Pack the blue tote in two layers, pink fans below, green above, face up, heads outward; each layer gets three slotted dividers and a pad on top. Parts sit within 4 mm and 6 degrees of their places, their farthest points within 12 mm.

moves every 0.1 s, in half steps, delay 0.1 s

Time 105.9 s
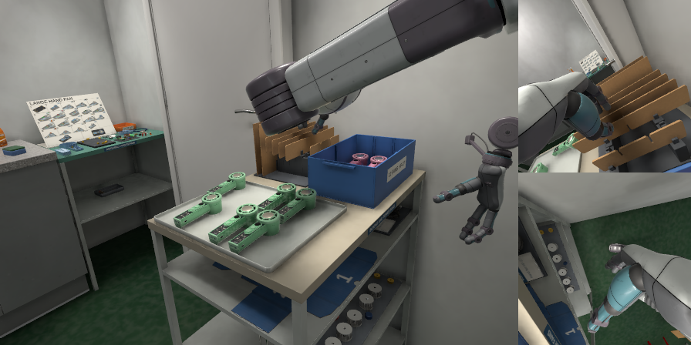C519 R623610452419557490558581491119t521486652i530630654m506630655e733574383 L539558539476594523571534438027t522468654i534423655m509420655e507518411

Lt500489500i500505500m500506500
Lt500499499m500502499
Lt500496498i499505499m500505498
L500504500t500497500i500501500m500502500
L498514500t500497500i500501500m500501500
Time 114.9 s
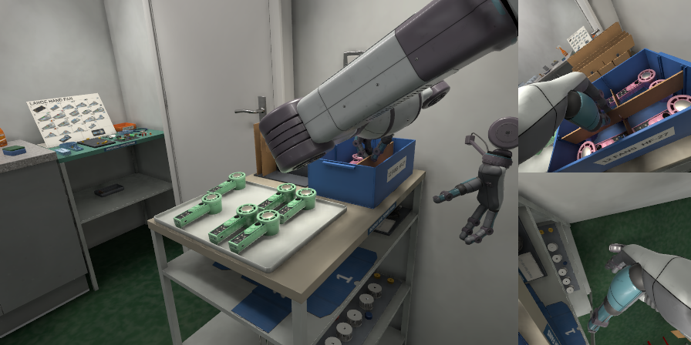C519 R623610452419557490558581491119t521486652i530630654m506630655e734574383 L580574494491599509575513435000t520451653i534434654m507434654e513534403

L500518500
L500526500498500499500
L500528500
L500530500498502499500e499506494
L500530500498502499500e499504494
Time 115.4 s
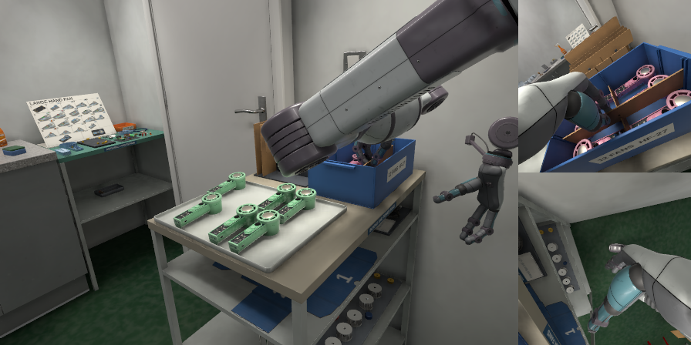C519 R623610452419557490558581491119t521486652i530630654m506630655e734574383 L580579494491599508575511435000t520451653i534434654m507433654e513536402

L500530500497500497500e500508492
L500530500e502510491
L500530500e503508493
L500524500
L500514500
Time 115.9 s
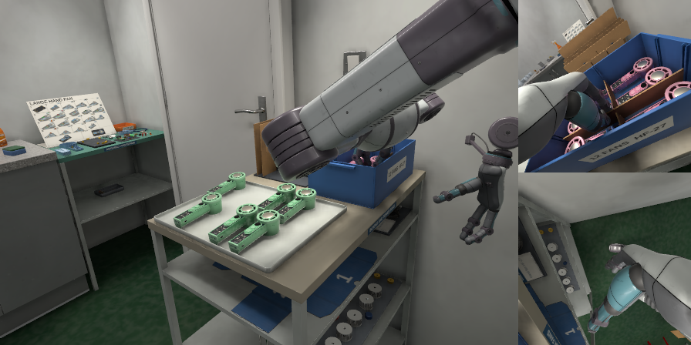C519 R623610452419557490558581491119t521486652i530630654m506630655e734574383 L580586494493600506575509435000t520451653i534434654m507434654e514538401

hold
hold
hold
hold
hold
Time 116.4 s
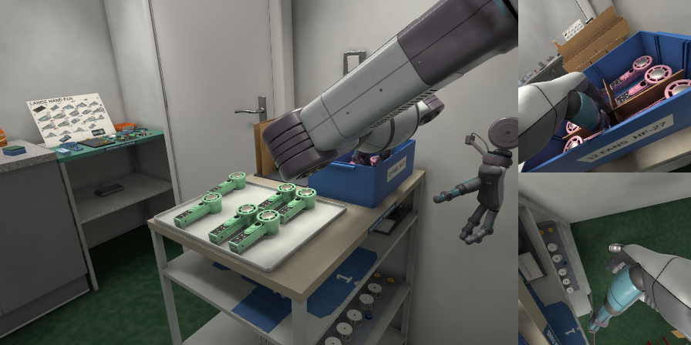C519 R623610452419557490558581491119t521486652i530630654m506630655e734574383 L580587494493600506575509435000t520451653i534434654m507434654e514538400

Li495519491m501514492
hold
hold
Li499518492m498512494
hold
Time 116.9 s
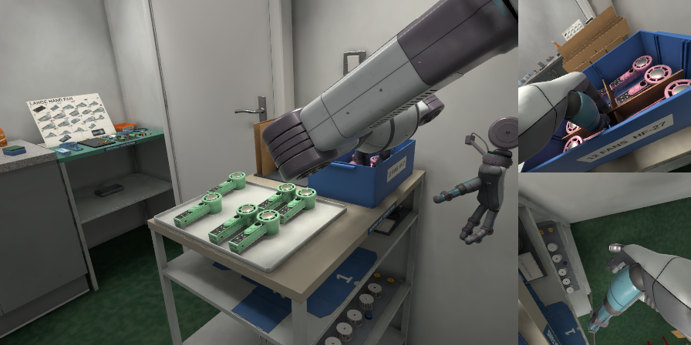C519 R623610452419557490558581491119t521486652i530630654m506630655e734574383 L580587494493600506575509435000t520451653i529434654m510434654e514538400

hold
hold
hold
hold
hold
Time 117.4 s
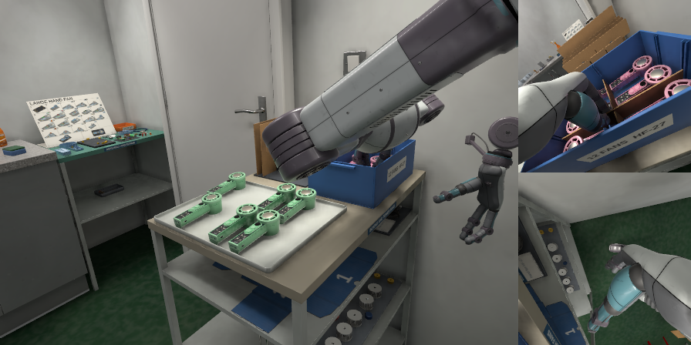C519 R623610452419557490558581491119t521486652i530630654m506630655e734574383 L580587494493600506575509435000t520451653i529434654m510433654e514538400

hold
hold
hold
Lt502472488i500517493m498511495
Lt501488496i500507498m499505498
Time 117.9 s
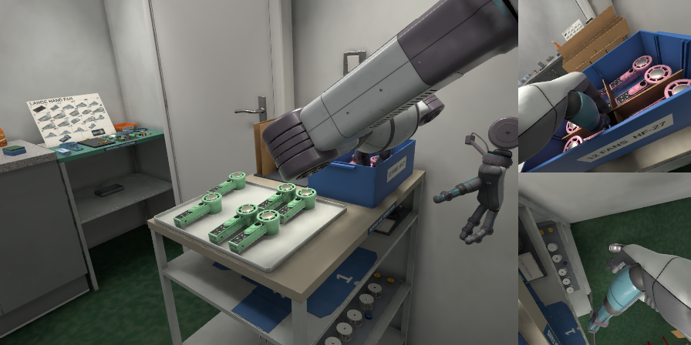C519 R623610452419557490558581491119t521486652i530630654m506630655e734574383 L580587494493600506575509435000t520451653i530434654m509433654e514538400

Lt500501500i499500500m501500500
Li498499500m501500500
Lm500499500
Lt500500499i500499499
Lt500501499i500498499m500498499
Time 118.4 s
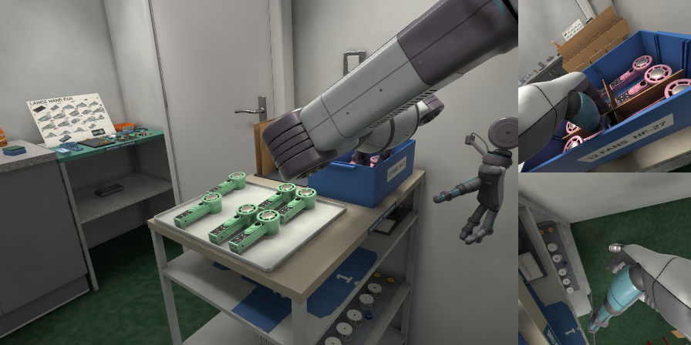C519 R623610452419557490558581491119t521486652i530630654m506630655e734574383 L580587494493600506575509435001t520453653i529432655m510432654e514538400

L500502500t500502499i499497499m500497499
L500500500t500502500i499498500
L500484500i501499501
L500464500t501501501i503500501m500500501
L500444500i503500500
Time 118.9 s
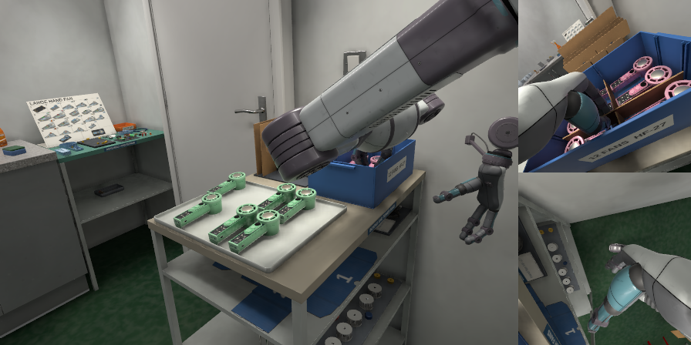C519 R623610452419557490558581491119t521486652i530630654m506630655e734574383 L580585494493600506575509435006t520455652i530429655m510429653e514538400

L500428500i503500500e491472521
L491414513t501500500e486460528
L477412526501500504500e486456526
L456430548503500505500e484456520
L438454566506500507500e480458513
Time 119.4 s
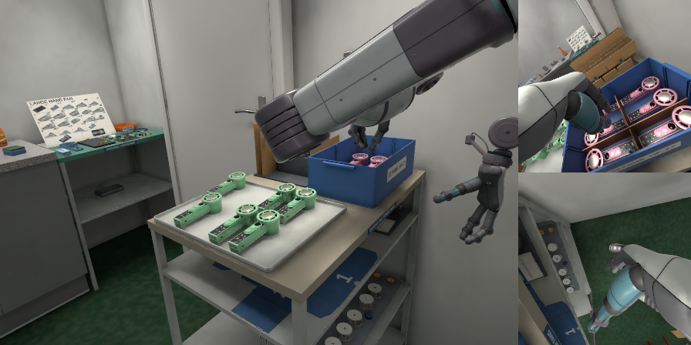C519 R623610452419557490558581491119t521486652i530630654m506630655e734574383 L577564498491599508575511435006t521456653i533429655m510429654e511530406

L425476575508500508500e481464509
L424484580508500508500e483468508
L424490580508500508500e487472507
L424494580511500510500e491476506
L424496580511500510500e494478508
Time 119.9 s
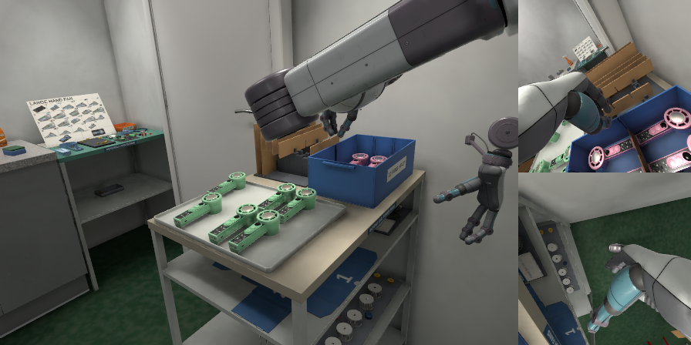C519 R623610452419557490558581491119t521486652i530630654m506630655e734574383 L557558519484598513574521436006t521456653i533429655m510429654e507520409

L424500580511500510500e496480511
L426502577511502510500e501484512
L432502570508502508500e503488512
L446500556508500506500e503490512
L461502542508500506500
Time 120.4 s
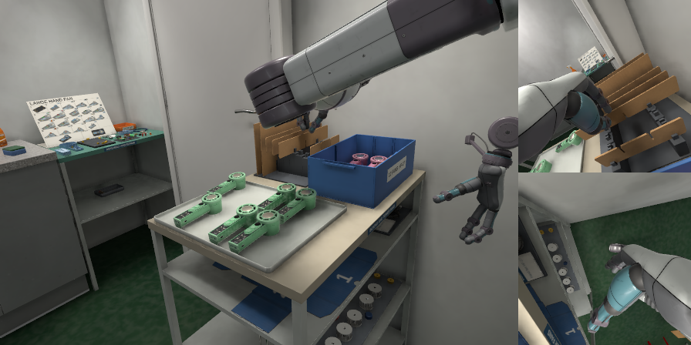C519 R623610452419557490558581491119t521486652i530630654m506630655e733574383 L537558539476595520572531437006t521456653i533429655m510429654e506515413

L477504524
hold
hold
hold
hold
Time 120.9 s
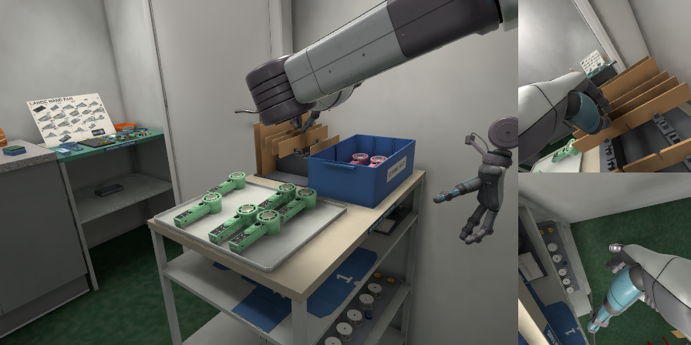C519 R623610452419557490558581491119t521486652i530630654m506630655e734574383 L533558544474594522571534438006t521456653i533429655m510429654e507514414

L500500500
hold
L500506500
L500522500
L502534500
L502534501
L502524501
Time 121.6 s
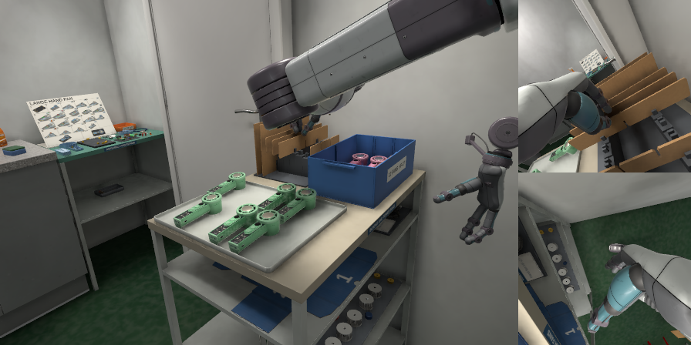C519 R623610452419557490558581491119t521486652i530630654m506630655e734574383 L533562543474594522571534438006t521456653i533429655m510429654e508517413

L503518497e499504496
L505512495e499500496
hold
L502502500
hold
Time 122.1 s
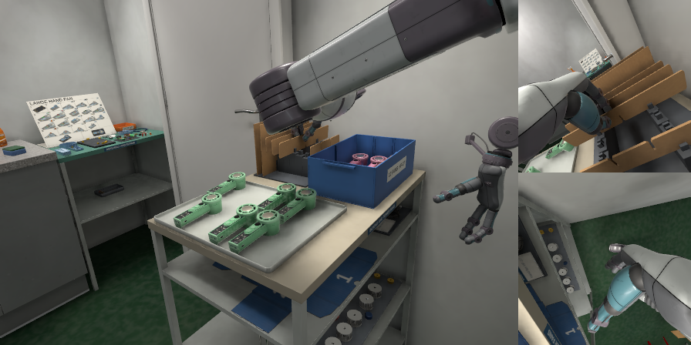C519 R623610452419557490558581491119t521486652i530630654m506630655e733574383 L534566543474594523571534438006t521456653i533429655m510429654e509518413

hold
hold
Lt500498500i500503500m499503500
Lt500495500i500505500m499505500
Li500505500m500505500
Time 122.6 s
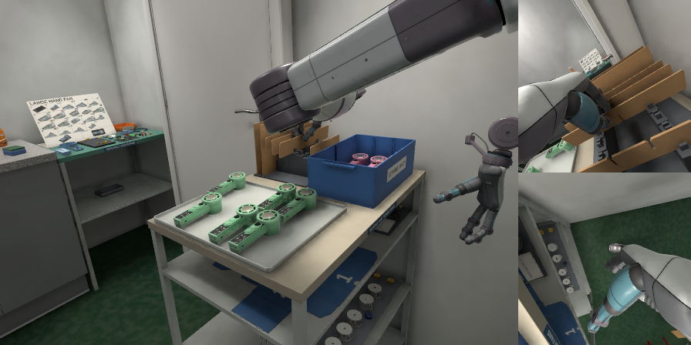C519 R623610452419557490558581491119t521486652i530630654m506630655e734574383 L534566543474594522571534438004t521455653i533430655m509430655e509518413

Lt500496500i500500499m500500499
L500500500497500497500t501491497i499506498m500505497
L498498500491500490500t503479491i498512495m499511494
L497492503486502483500t504469485i496518492m498517491
L497482503486502483500t504469485i496518492
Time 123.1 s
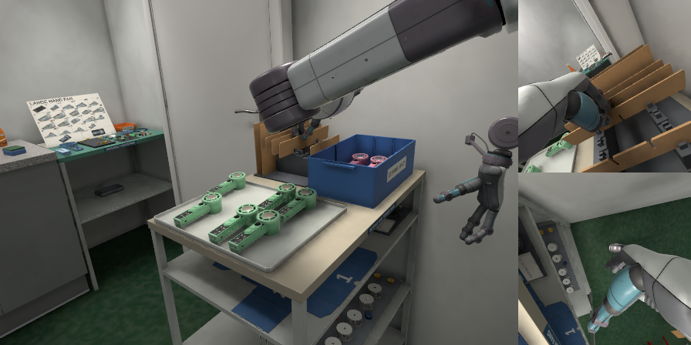C519 R623610452419557490558581491119t521486652i530630654m506630655e734574383 L534566543479596518572528437000t522450652i534433655m509432654e509518413

L500470500489500486500
L501460498e494476508
L512458489e488478501
L530464464500500498500e485490489
L552476440499500494500e487504479
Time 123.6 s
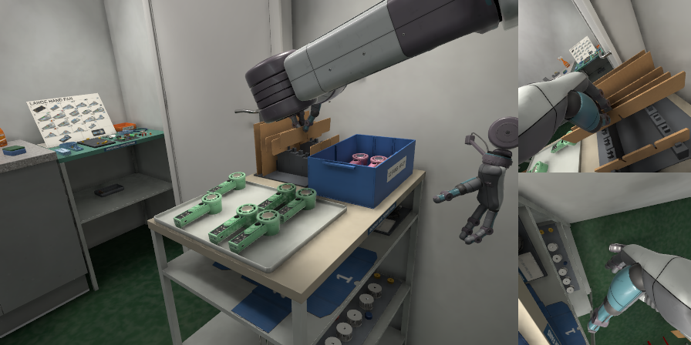C519 R623610452419557490558581491119t521486652i530630654m506630655e734574383 L536558541487598512574518435000t521450652i534434654m508433654e507513415

L564480425497500495500e488510474
L570488415497500495500e490514476
L576498412497500495500e492520477
L572496415497500495500e498518482
L569498420495500495500e501518487
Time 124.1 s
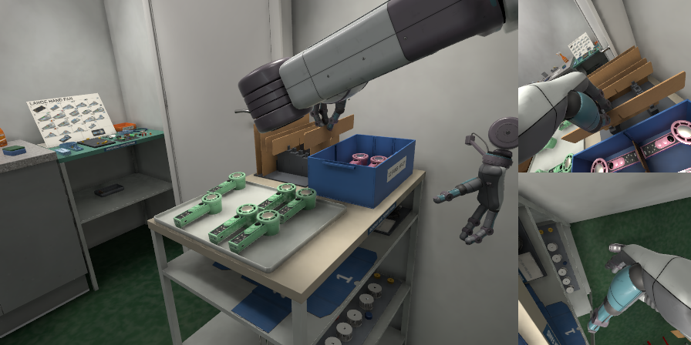C519 R623610452419557490558581491119t521486652i530630654m506630655e734574383 L554554520492599511575513435000t521451652i534434654m508433654e504516408

L563500427e504518491
L549502445497500497500e505516495
L532500463
L514502482
hold
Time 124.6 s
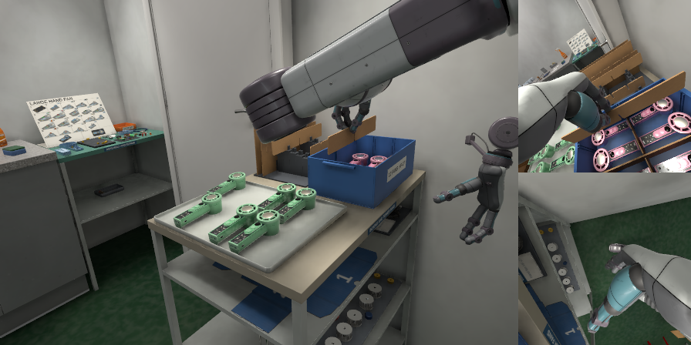C519 R623610452419557490558581491119t521486652i530630654m506630655e734574383 L567554505495599510575510434000t521451652i534434654m508433654e504520405

hold
L500502502498500499500
hold
hold
hold
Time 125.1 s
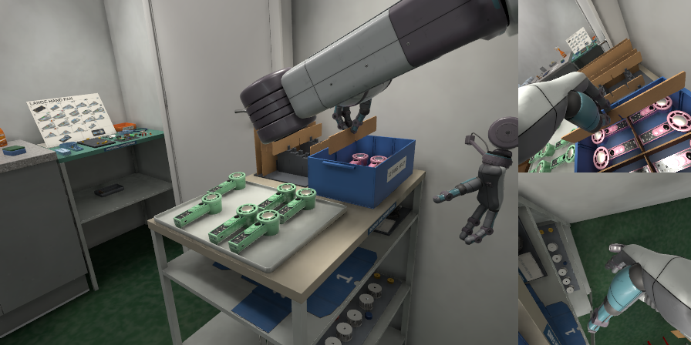C519 R623610452419557490558581491119t521486652i530630654m506630655e734574383 L567554505495600508575509434000t521451652i534434654m508433654e505520406

hold
hold
hold
Lm499514493
L500502500
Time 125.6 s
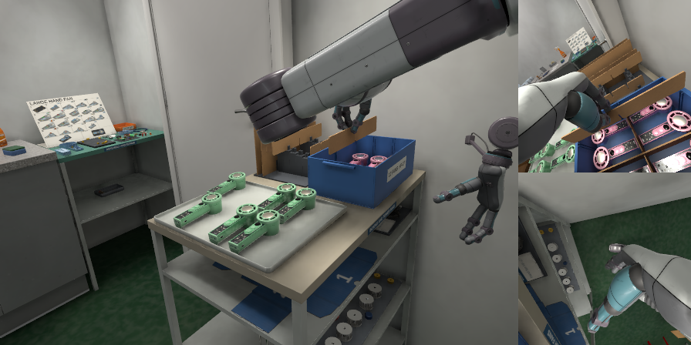C519 R623610452419557490558581491119t521486652i530630654m506630655e734574383 L567554505495600508575509434000t521451652i534434654m508433654e505520406

L500510500502498501500
L500516500502496501500
L500520502
L500518502
L500512498
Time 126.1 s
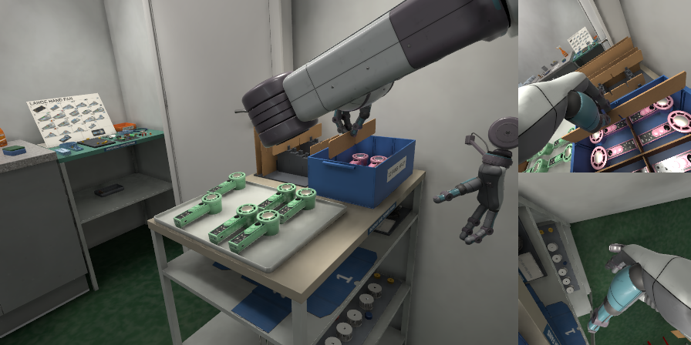C519 R623610452419557490558581491119t521486652i530630654m506630655e734574383 L567557505495599509576510436000t521450652i534434654m508433654e505522405

L497508497
L500510500497500503500
L502514501
hold
L500504502498500500500
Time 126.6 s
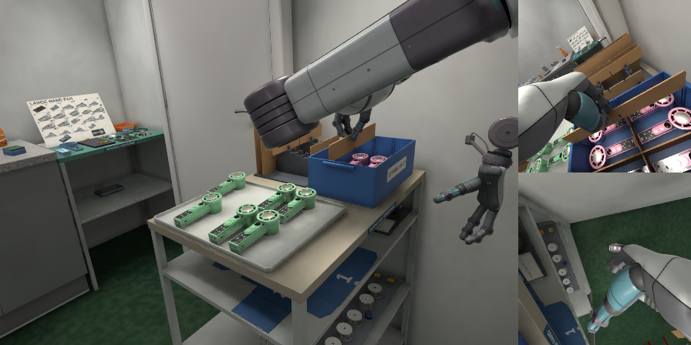C519 R623610452419557490558581491119t521486652i530630654m506630655e734574383 L567560505493599508576510436000t521450652i534434654m508433654e506523405

L500500500
hold
hold
hold
hold
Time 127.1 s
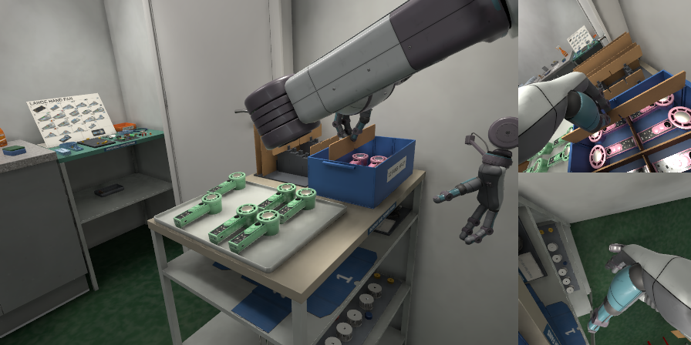C519 R623610452419557490558581491119t521486652i530630654m506630655e734574383 L567560505493600507576510436000t521450652i534434654m508433654e506523406

hold
hold
hold
L500502500t505469485i495518492
L500516500e500502498
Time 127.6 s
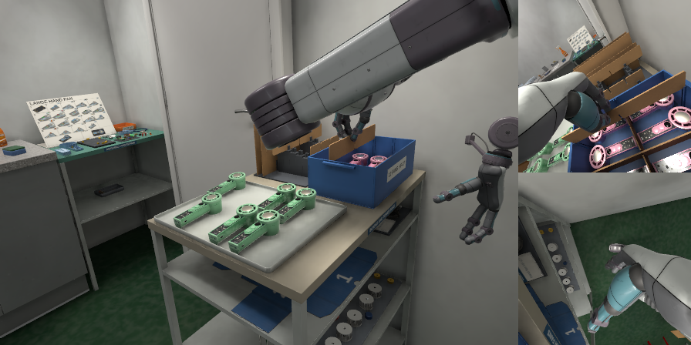C519 R623610452419557490558581491119t521486652i530630654m506630655e734574383 L567560505493600507576510436000t521450652i534434654m508433654e506523406

L500532500e501508496
L500544500e504516493
L500546500e506518490
L500544500e506516490
L500538500
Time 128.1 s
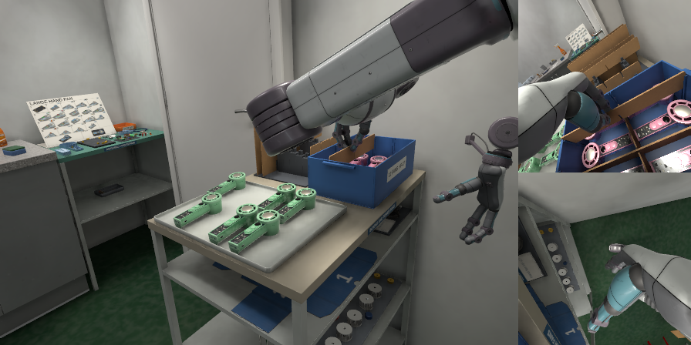C519 R623610452419557490558581491119t521486652i530630654m506630655e734574383 L567570505493600507576510436000t521451652i534434654m508433654e507526404

L500524500
hold
hold
hold
hold
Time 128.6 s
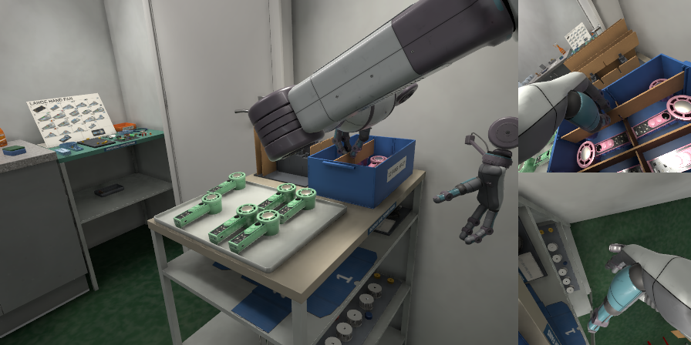C519 R623610452419557490558581491119t521486652i530630654m506630655e734574383 L567574505493600507576510435000t521451652i534434654m508433654e508528403

hold
L502510501498498500500
L502518501499496502500
L502524501499498502500
L500528500
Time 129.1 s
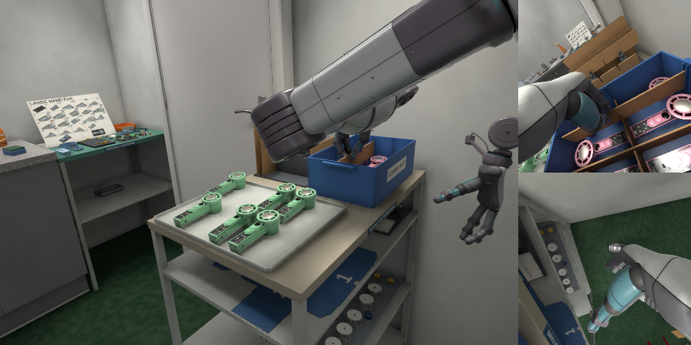C519 R623610452419557490558581491119t521486652i530630654m506630655e734574383 L567577505492599506577510437000t521451652i534434654m508433654e509529404

L500530498
L500530498e503506497
L500530500
L500530500
L500528500
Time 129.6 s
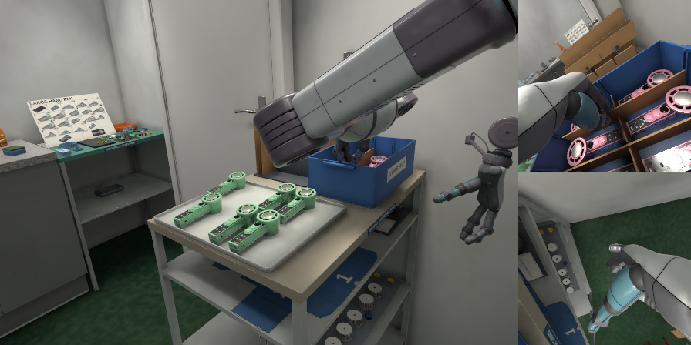C519 R623610452419557490558581491119t521486652i530630654m506630655e733574383 L568584505492599506577510437000t521451652i534434654m508433654e510531403

L500522500
L500514500
L500508500
hold
hold
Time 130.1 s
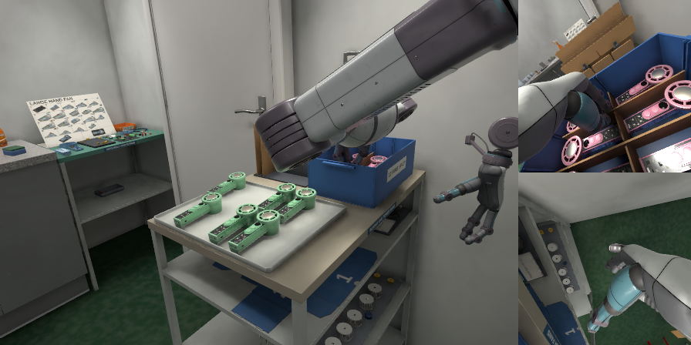C519 R623610452419557490558581491119t521486652i530630654m506630655e734574383 L568587505492599506577510437000t521451652i534434654m508433654e511533402

hold
hold
hold
hold
hold
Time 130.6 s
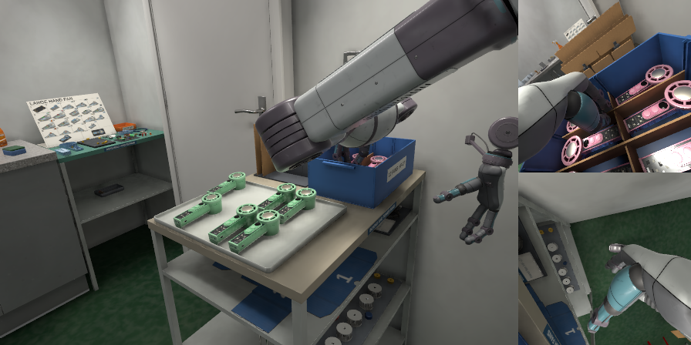C519 R623610452419557490558581491119t521486652i530630654m506630655e734574383 L568587505492599506577510437000t521451652i534434654m508433654e511533402

hold
hold
hold
hold
hold
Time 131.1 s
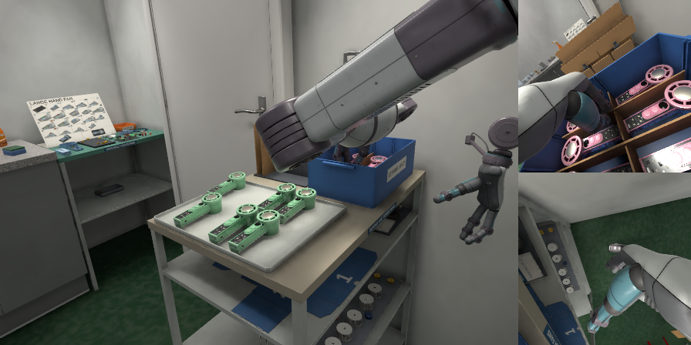C519 R623610452419557490558581491119t521486652i530630654m506630655e734574383 L568587505492599506577510437000t521451652i534434654m508433654e511533402

hold
hold
hold
hold
hold
